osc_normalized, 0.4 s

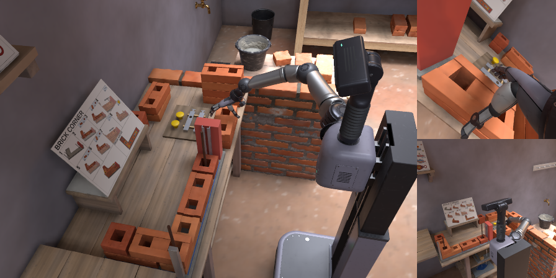R 553 -392 119, -1 21 -98, 100 3 -1, 81, tips 12 -28 92, 18 107 92, 3 108 94, -10 108 90. Base. Camera 254 889 1344, 20 -66 -72, -97 -23 -7

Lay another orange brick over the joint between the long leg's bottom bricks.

[0.005, 0.000, -0.097, 0.001, 0.006, -0.003, -1.00, 0.000, 0.000, 0.000, 0.000, 0.000, 0.000, 0.000, 0.000, 0.000, 0.000, 0.000, 0.000, 0.000, 0.000, 0.000]
